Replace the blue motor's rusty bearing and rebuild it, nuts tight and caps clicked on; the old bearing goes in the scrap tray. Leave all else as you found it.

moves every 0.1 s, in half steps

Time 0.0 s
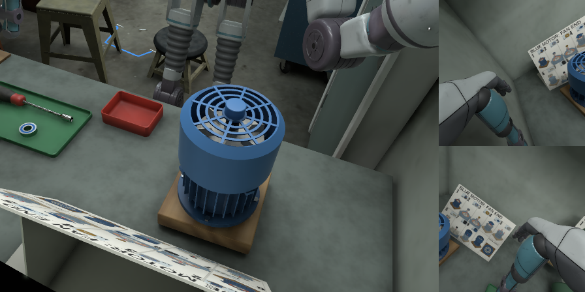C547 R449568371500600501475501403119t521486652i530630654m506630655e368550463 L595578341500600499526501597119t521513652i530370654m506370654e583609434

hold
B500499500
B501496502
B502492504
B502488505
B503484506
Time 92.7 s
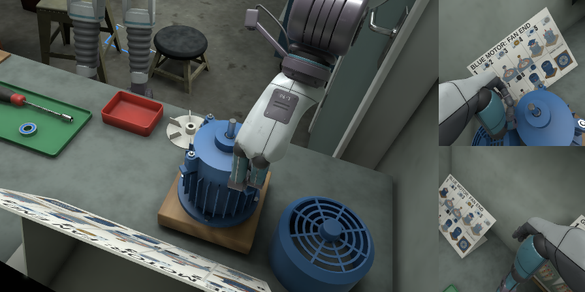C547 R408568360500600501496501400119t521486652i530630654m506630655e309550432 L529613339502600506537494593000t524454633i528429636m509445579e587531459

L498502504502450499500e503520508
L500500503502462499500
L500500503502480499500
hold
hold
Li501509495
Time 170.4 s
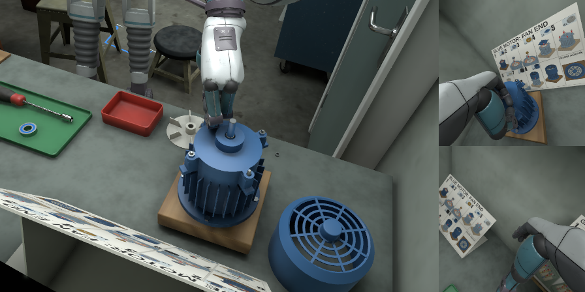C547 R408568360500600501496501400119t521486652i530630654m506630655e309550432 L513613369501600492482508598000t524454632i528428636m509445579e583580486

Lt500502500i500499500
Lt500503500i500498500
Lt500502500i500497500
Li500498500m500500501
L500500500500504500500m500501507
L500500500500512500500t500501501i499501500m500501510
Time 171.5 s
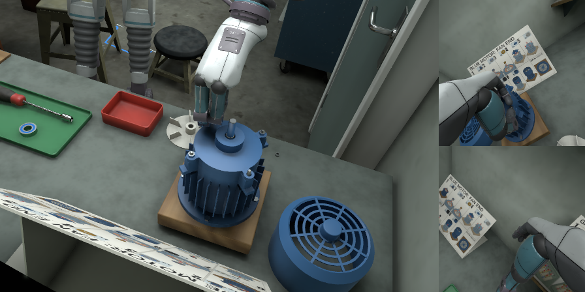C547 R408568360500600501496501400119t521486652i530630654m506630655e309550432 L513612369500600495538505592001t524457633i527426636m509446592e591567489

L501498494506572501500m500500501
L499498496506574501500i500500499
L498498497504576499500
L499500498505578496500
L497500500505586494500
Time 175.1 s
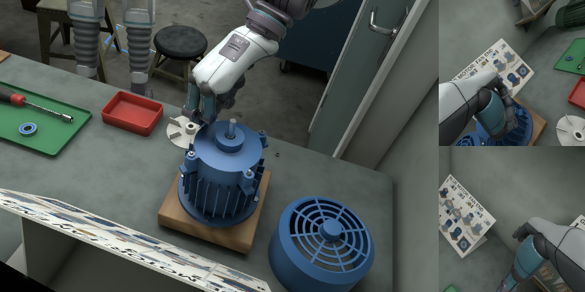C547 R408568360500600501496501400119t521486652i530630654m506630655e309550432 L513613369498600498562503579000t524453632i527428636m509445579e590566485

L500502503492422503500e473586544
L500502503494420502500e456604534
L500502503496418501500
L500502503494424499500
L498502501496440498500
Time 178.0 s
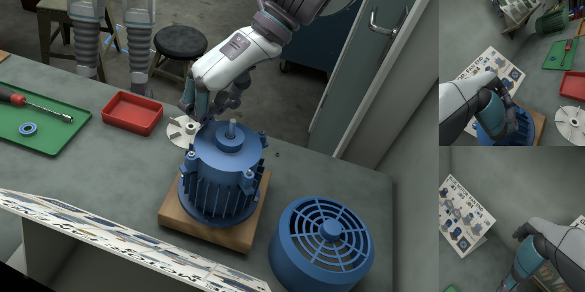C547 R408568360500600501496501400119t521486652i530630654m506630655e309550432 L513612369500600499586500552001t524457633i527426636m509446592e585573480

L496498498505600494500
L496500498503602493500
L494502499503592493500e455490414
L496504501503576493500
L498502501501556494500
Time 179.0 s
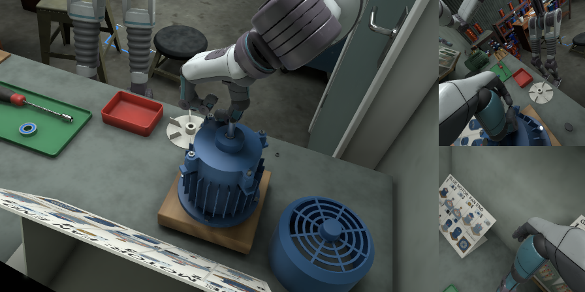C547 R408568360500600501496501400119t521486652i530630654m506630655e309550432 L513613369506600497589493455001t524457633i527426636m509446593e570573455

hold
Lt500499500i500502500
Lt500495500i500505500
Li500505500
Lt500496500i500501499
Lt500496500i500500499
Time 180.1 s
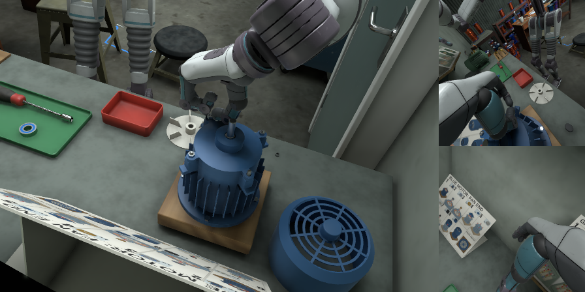C547 R408568360500600501496501400119t521486652i530630654m506630655e309550432 L513613369506600497589493455000t524454633i527429636m509446588e570573455

L502500499500498500500m500500496
L502500499500492500500m500500496
L502500499498484501500m500500496
L503500498500452503500
L503502498501418504500i502509496m500500496
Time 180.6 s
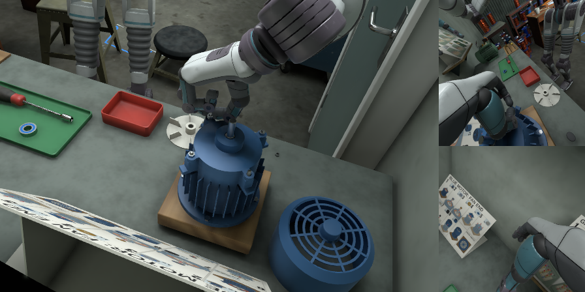C547 R408568360500600501496501400119t521486652i530630654m506630655e309550432 L513613369506600499598494479000t524454633i527429636m509446583e573574459

L506502498500400507500
L507502500497394510500e560486597
L506502501496400508500m500499498
L506502501494412509500
L504502502493418507500
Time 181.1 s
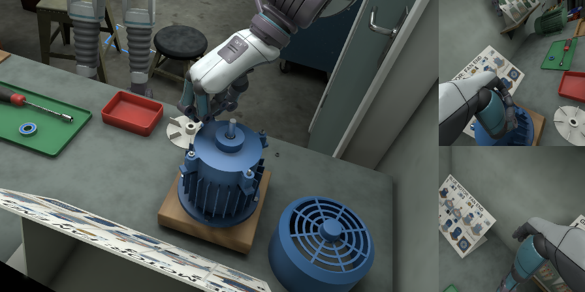C547 R408568360500600501496501400119t521486652i530630654m506630655e309550432 L513613369499600500577501563000t524454633i528429636m509445579e586571480

L502502503494420505500e513516559
L500502503494420505500e479574552
L502504503492418503500e458598540
L501504504493418500500
L500504503494420499500
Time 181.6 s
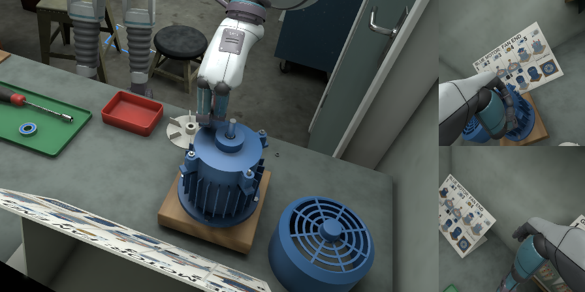C547 R408568360500600501496501400119t521486652i530630654m506630655e309551432 L513613369499600493513507599000t524453633i528429637m509445579e581586492

L500502503497432500500
L500502503499450498500
L498502501499472498500
hold
hold
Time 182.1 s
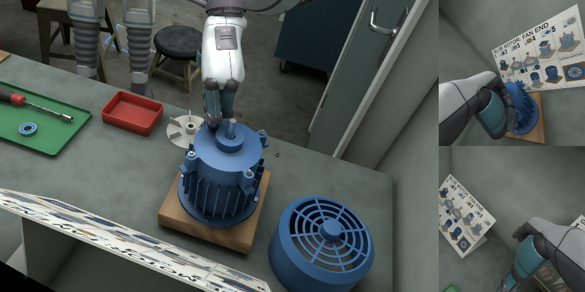C547 R408568360500600501496501400119t521486652i530630654m506630655e309550432 L513613369501600491482509598000t524453633i528429637m509445579e573595489

L501502502
Lt502494497i501508496m500499500
Lt500497499i500503498
Lt500501500i500499500m500501500
Lm500501500
Lt500502500i500499500
Lt500502500i500499500
Lt500503500i500497500
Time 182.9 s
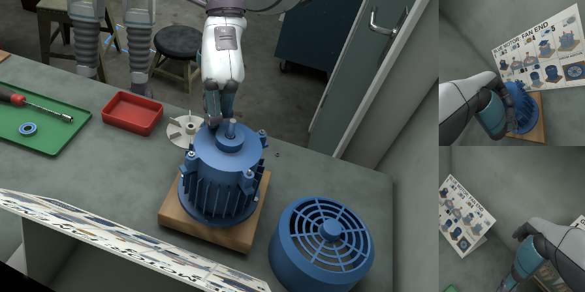C547 R408568360500600501496501400119t521486652i530630654m506630655e309550432 L513613369501600492482508598000t524455633i528428636m509445579e573595489

Li500496500
Lm500500501
Li499499499m500501507
Li499501499m500500507
L500500500502506499500m500500507
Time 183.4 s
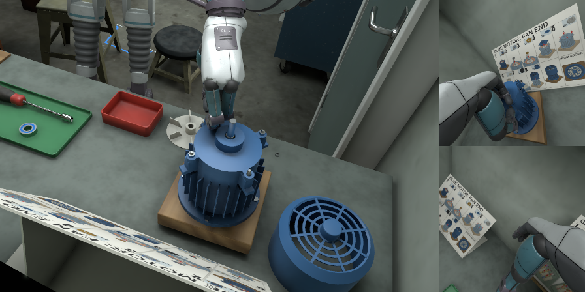C547 R408568360500600501496501400119t521486652i530630654m506630655e309550432 L513613369501600492483508598002t524457633i527425636m509446585e573595489

L500500500502514499500m500500507
L502498499502542499500m500500507
L502494499503576500500
L503490498504588502500
L504494495505586504500
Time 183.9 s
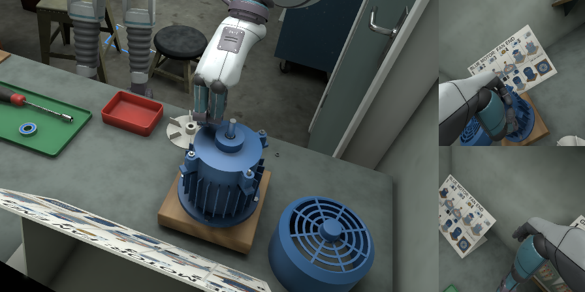C547 R408568360500600500496500400119t521486652i530630654m506630655e309550432 L513612369500600495538505593002t524457633i527425636m509446593e583583491

L504496495507582503500
L501498494506582501500
L498498497504584499500
L498498497505586496500
L498498497505594494500
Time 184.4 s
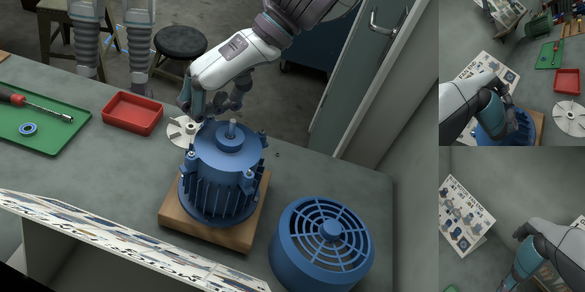C547 R408568360500600501496501400119t521486652i530630654m506630655e309550432 L514612369502600499592499539002t524457633i527425636m509446593e582576479

L496498498505604494500
L494500499504600495500e455486407
L496502498503588493500
L497502500501568494500
L497504502502548496500
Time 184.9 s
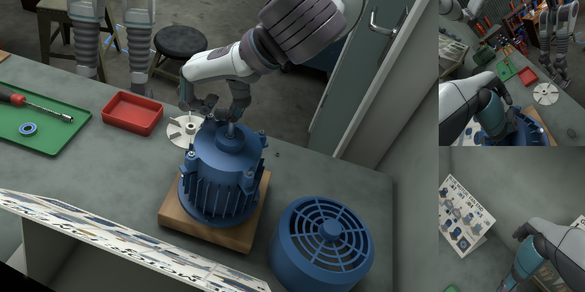C547 R408568360500600501496501400119t521486652i530630654m506630655e309550432 L513613368505600497592494462002t524457633i527425636m509446593e572575458

L500502503502526496500
L500500500502510499500
hold
hold
Li500501500
Lt500496500i500505500
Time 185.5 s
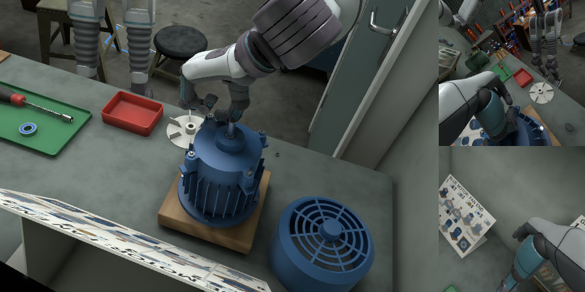C547 R408568360500600501496501400119t521486652i530630654m506630655e309550432 L513613368506600497589493455001t524457633i527425636m509446593e570574455

hold
Lt500496500i500505500
L500502500t500497500i500500499
Lt500501500
Lt501499499i501504498m500500499
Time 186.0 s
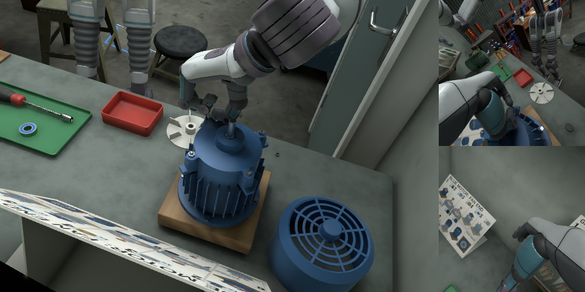C547 R408568360500600501496501400119t521486652i530630654m506630655e309550432 L513613369506600497589493455000t524453633i527428635m509446593e570574455

Lt501496497i501507497m500500496
Lt501493497i502510496
Lm500500496
Lm500500496
Lt501493496m500500496
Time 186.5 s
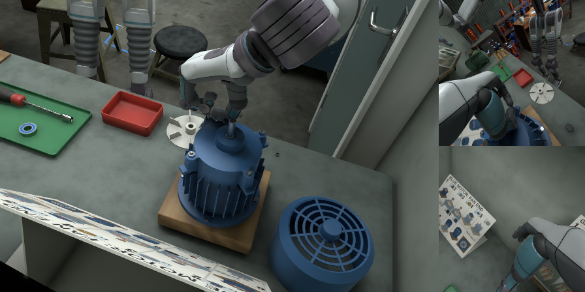C547 R408568360500600501496501400119t521486652i530630654m506630655e309550432 L513613369506600497589493455000t524454633i528429636m509445587e570574455

Lm500500496
L502500499500494500500m500500496
L502500499500486500500
L504500499501456502500m500500496
L504500499501420504500
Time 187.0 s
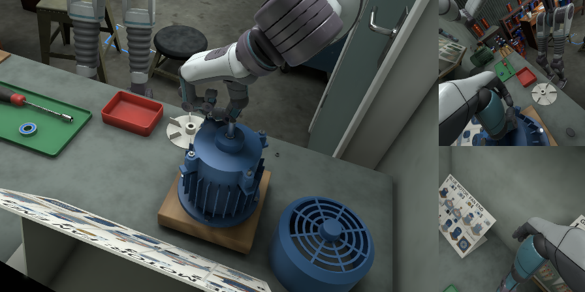C547 R408568360500600501496501400119t521486652i530630654m506630655e309550432 L513613369506600498595494470000t524454633i528429636m509445581e572575459

L506502498500400507500
L507502500499394508500m500499498e559490596
L506502501496400508500
L506502501493410507500
L506502501493418507500
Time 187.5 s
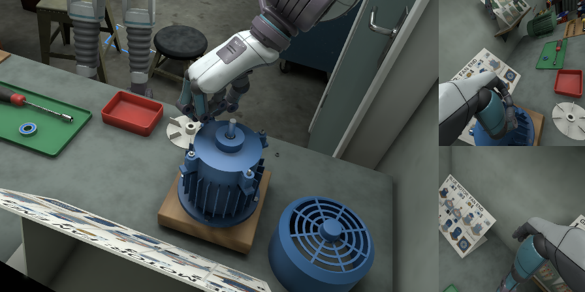C547 R408568360500600501496501400119t521486652i530630654m506630655e309550432 L513613369500600500583499556000t524454633i528429636m509444578e585573480

L502502503493420507500e513518562
L502502503494420505500e480570554
L502502503492420503500e463584541
L501502504493418500500
L500502503494418499500
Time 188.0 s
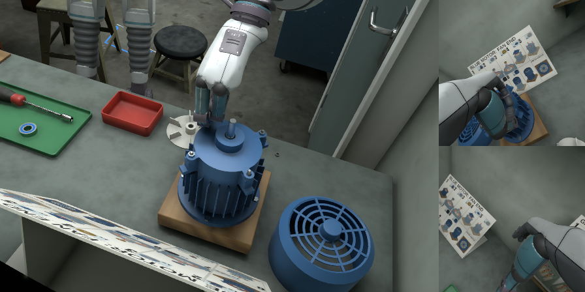C547 R408568360500600501496501400119t521486652i530630654m506630655e309550432 L513613369498600494522506597000t524454632i528429636m509444578e581586492

L500502503496430498500
L500502503497450500500
L500502503499470498500
hold
hold
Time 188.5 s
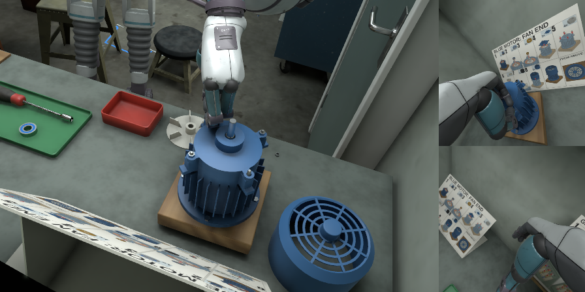C547 R408568360500600501496501400119t521486652i530630654m506630655e309550432 L513613369501600492482509598000t524454632i528429636m509444578e572596489

Lt501494497i501508495
Lt500497499i500504498
Lt500501500i501500500
Li500499500
hold
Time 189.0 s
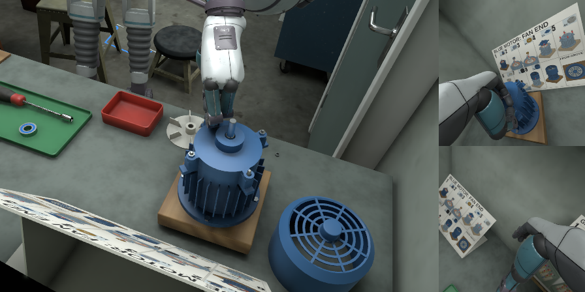C547 R408568360500600501496501400119t521486652i530630654m506630655e309550432 L513613369502600492482509598000t524454632i528429636m509444578e572596489

Lt500502500i500498500
Lt500503500i500498500
Lt500502500i500497500
hold
L499500498500506500500m500501506
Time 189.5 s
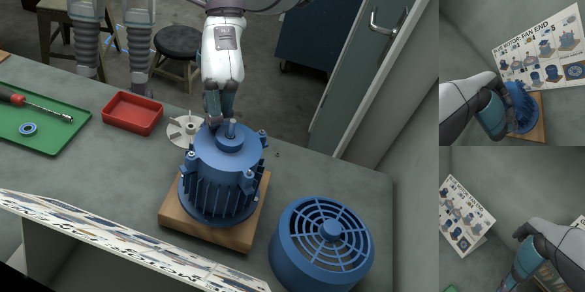C547 R408568360500600501496501400119t521486652i530630654m506630655e309550432 L513613369502600492482508598001t524457632i527425636m509444578e572596489

L500500500500512500500t500501500i499500499m500502509
L502498499503538500500i499501499m500502509
L503492498504572502500t500501501m499500508
L505490496504588502500m499499506
L505494496504588502500
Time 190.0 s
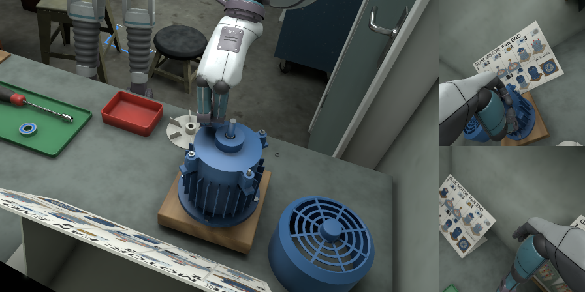C547 R408568360500600500496500400119t521486652i530630654m506630655e309550432 L513612369500600494529505596002t524458633i527425635m508446591e582584491

L502496496506584501500
L499496496506582501500
L499498496504582499500
L498500497506586498500
L498498497506594495500
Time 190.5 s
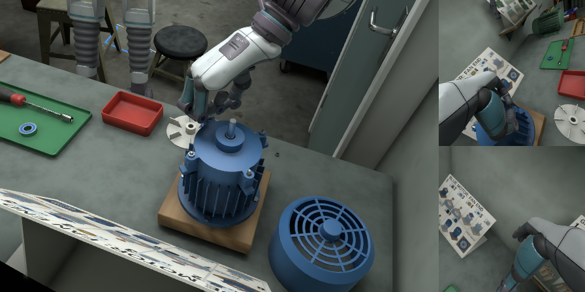C547 R408568360500600501496501400119t521486652i530630654m506630655e309550432 L513612369501600499588500548002t524458633i527425635m508446592e582577479

L496498498505602494500
L496500498503600493500e457486406
L496502498503590493500
L497500500501570494500
L497502502502550496500
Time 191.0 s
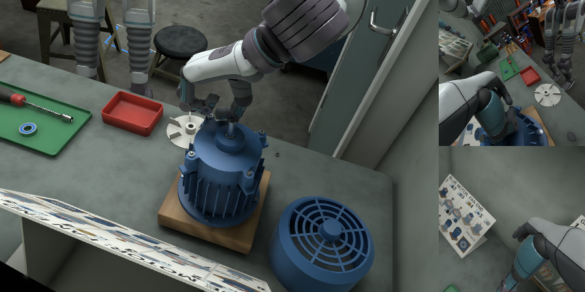C547 R408568360500600501496501400119t521486652i530630654m506630655e309550432 L513612368505600497594494467002t524458633i527425635m508446592e572575459

L498502501502530496500
hold
hold
hold
hold
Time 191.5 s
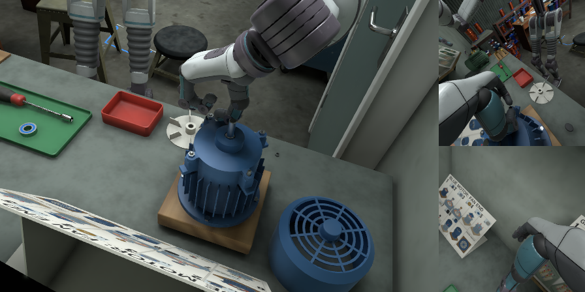C547 R408568360500600501496501400119t521486652i530630654m506630655e309550432 L513613369506600497589493455002t524458633i527425635m508446592e569575455

hold
Lt500498500i500502500
Lt500495500i501505500
Lm500500501
Lt500496500i501505500
Lt500496500i500500499
L503502500t500499499i500502499
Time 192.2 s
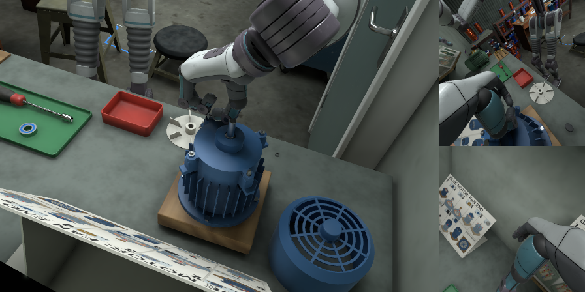C547 R408568360500600501496501400119t521486652i530630654m506630655e309550432 L513613369506600497589493455000t524453634i527428636m508446593e569575455

Lt501496497i501505497m500500496
Lt501494496i501509496
Lt501493496m501500496
Li501509496m501500496
L502500499500498500500m500500496
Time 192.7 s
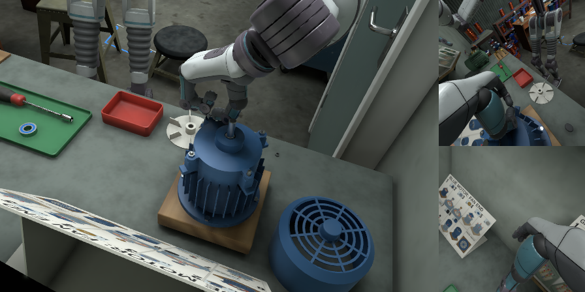C547 R408568360500600501496501400119t521486652i530630654m506630655e309550432 L513613369506600497589493455000t524454633i527429636m509445587e569575455

L502500499500492500500m500500496
L502500499500476503500m500500496
L503500498501442504500
L504502499501410504500m500500496
L504502499500396507500e557496592
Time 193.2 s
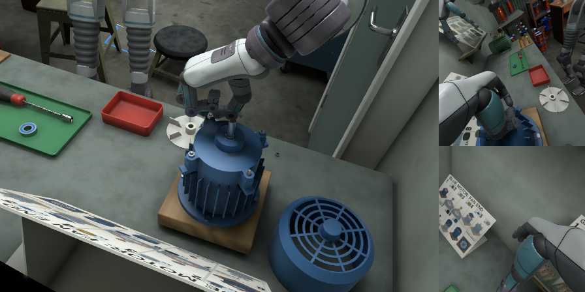C547 R408568360500600501496501400119t521486652i530630654m506630655e309550432 L513613369505600501600495504000t524454633i527429636m509445581e575576464

L506502501497394510500
L506502501494402509500m500499498
L506502501493412507500
L504502502493418507500e528496566
L501502502492418506500e493548559
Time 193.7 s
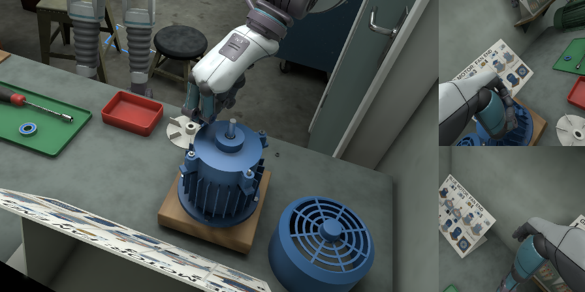C547 R408568360500600501496501400119t521486652i530630654m506630655e309550432 L513613369498600498563503578000t524454633i527429636m509444579e586573485

L501502504492416503500e466584549
L501502504494416502500
L500502503496416501500e454572511
L500502503494424499500
L500502503496442498500
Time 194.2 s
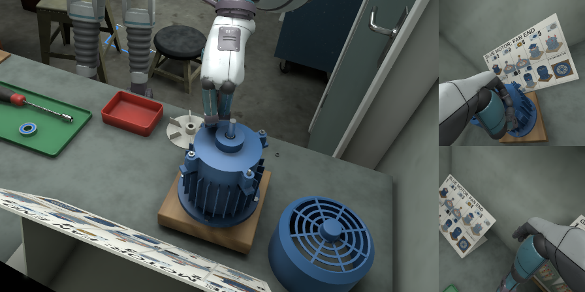C547 R408568360500600501496501400119t521486652i530630654m506630655e309550432 L513613369500600492494508600000t524453633i527429636m509444579e575593491

L498502501499462498500
L498502501499482498500
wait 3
Lt501496498i501506497
Lt500499500i500501500
Lt500501500i500499500
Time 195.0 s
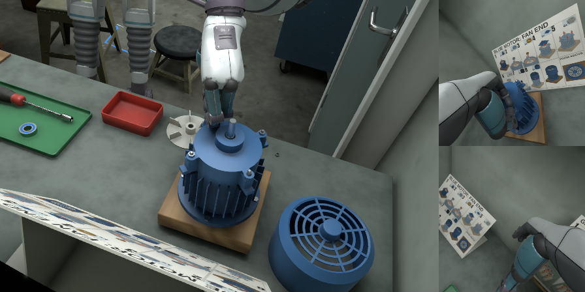C547 R408568360500600501496501400119t521486652i530630654m506630655e309550432 L513613369501600491482509598000t524453633i527429636m509444579e571597489

hold
Lt500502500i500498500
Lt500502500
Lt500503500i499497500
Lt500502500
Lm500501504
Li500500499m500501508
